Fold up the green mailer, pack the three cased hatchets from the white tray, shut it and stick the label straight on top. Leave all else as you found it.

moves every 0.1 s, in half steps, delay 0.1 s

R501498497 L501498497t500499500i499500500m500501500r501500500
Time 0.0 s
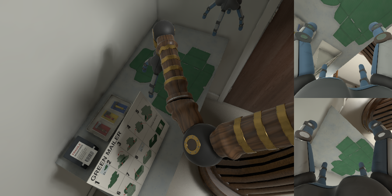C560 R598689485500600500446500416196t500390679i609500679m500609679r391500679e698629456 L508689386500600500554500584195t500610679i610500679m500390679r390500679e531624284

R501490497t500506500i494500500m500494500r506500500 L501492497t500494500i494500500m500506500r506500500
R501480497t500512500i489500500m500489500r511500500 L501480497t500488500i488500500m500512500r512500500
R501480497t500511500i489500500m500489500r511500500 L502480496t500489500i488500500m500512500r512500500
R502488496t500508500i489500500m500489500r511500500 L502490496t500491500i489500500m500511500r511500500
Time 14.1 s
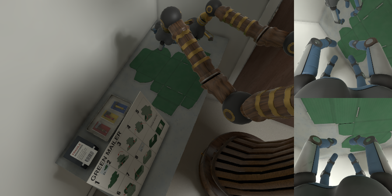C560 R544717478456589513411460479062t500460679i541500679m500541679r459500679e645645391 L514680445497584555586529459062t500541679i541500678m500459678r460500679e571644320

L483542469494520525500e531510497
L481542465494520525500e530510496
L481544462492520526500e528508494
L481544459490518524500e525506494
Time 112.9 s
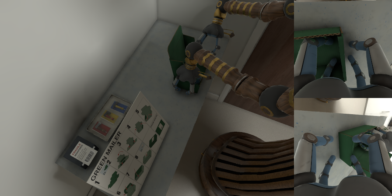C560 R578729463468572438416449484088t500446679i554500679m500554679r446500679e648628428 L542739405495600492528493404072t500539679i553499678m495447678r462500678e601645327

Lm511491502
Li520505506m511491502
Lm511492502
Li520506505
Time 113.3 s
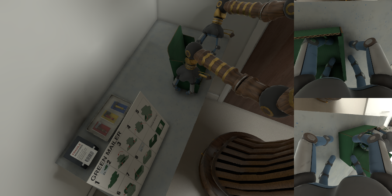C560 R578729463468572438415449484088t500446679i554500679m500554679r446500679e648628428 L542739405495600492528493404074t500539679i553499679m500445678r462500678e601645327

R499508493m487494499
R499484493
R496466496504500493500 Lm505493502
R486472506503496494500i500502500m503501500
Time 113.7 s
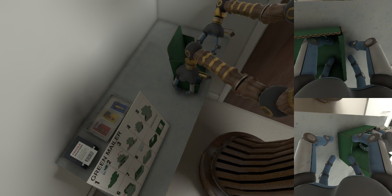C560 R578726462469573439414451484084t500446679i554498679m488549678r446500679e649631425 L542739406496600492528494404074t500539679i553501679m504445678r462500678e601645327

R482494510500494497500m510504500 Lm502494502
R486514506m511505500
R494524497m507503500 Li520504505
R499530493 Lm500495502
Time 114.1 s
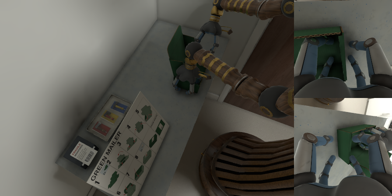C560 R576726464472573438414452481087t500446679i554500679m498553678r446500679e646627429 L542739406495600492528494404075t500539679i553501679m506444678r462500678e601645326

R499528493503500500500 L503536483489498506500m499496503
R499520493i498498499 L504526490489494506500m498496503
Ri495496499 L506514497489490506500m497497503
Ri494495499m495496501 L507506504490488504500i521502505
